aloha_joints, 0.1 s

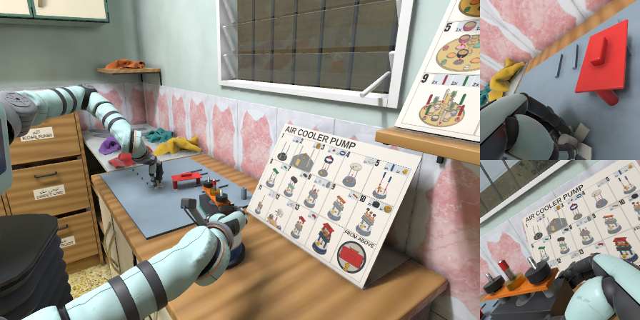R joints 44 41 -30 81 127 -46 29, 582 -94 131, -19 95 -26, 98 20 0, 39, tips 12 15 104, 19 67 106, 4 68 106. L joints 63 86 -79 125 77 -103 158, 415 394 30, 0 0 -100, -49 -87 0, 9, tips 13 -30 105, 18 -52 105, 3 -51 106. Torso joints 249. Base. Camera 493 -707 464, 20 93 -32, 98 -21 -1
[1.092, 1.504, -1.386, 2.190, 1.338, -1.796, 2.750, 0.11, 0.013, -0.030, 0.105, 0.018, -0.052, 0.105, 0.003, -0.051, 0.106, 0.771, 0.719, -0.518, 1.407, 2.214, -0.811, 0.505, 0.49, 0.012, 0.015, 0.104, 0.019, 0.067, 0.106, 0.004, 0.068, 0.106, 0.249, 0.000, 0.000, 0.000]

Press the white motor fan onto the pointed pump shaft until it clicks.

[1.092, 1.504, -1.386, 2.191, 1.338, -1.798, 2.752, 0.00, 0.014, -0.044, 0.100, 0.017, -0.044, 0.103, 0.004, -0.046, 0.103, 0.770, 0.720, -0.516, 1.406, 2.219, -0.816, 0.502, 0.30, 0.016, 0.052, 0.089, 0.018, 0.039, 0.098, 0.003, 0.052, 0.101, 0.249, 0.000, 0.000, 0.001]
